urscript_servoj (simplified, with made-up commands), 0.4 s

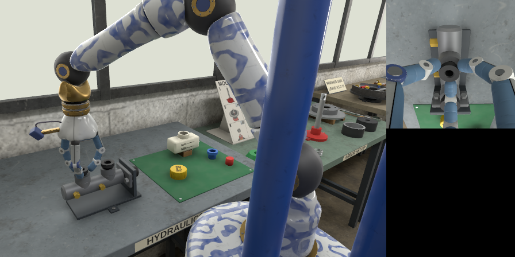R joints -37 29 14 93 -8 58 70, 389 361 934, 1 0 -100, 96 -27 1, 28, tips 0 -24 146, 18 9 146, -19 11 146. Torso joints 485. Camera -314 388 1315, 84 -39 -37, -40 -91 5
servoj([-0.6473, 0.5043, 0.2518, 1.6304, -0.1455, 1.0169, 1.2190])
rq_move(205)
set_thumb([0.000, -0.024, 0.146])
set_index([0.018, 0.009, 0.146])
set_middle([-0.019, 0.011, 0.146])
set_torso([0.485])

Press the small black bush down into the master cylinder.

servoj([-0.6468, 0.4838, 0.2572, 1.6009, -0.1389, 1.0668, 1.2076])
rq_move(199)
set_thumb([0.000, -0.024, 0.147])
set_index([0.020, 0.011, 0.147])
set_middle([-0.020, 0.012, 0.146])
